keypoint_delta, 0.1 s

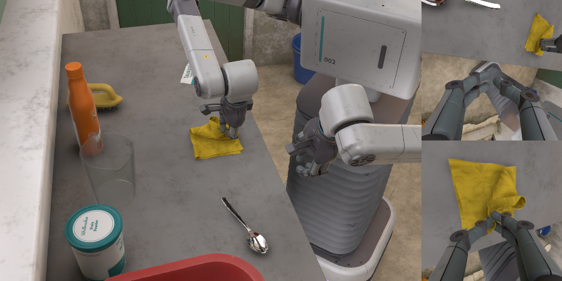R 40 798 975, -8 93 36, -20 -37 90, 0, tips 0 -5 147, 12 6 147, -12 8 148. L 198 717 764, -16 91 39, -34 -42 84, 4, tips 0 11 146, 12 -10 147, -12 -10 146. Camera 843, -1 65 76, 100 1 0

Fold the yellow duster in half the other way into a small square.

R498500500t500505498i500498499m500495498 L499500500501502496498498503i500500499m500500500
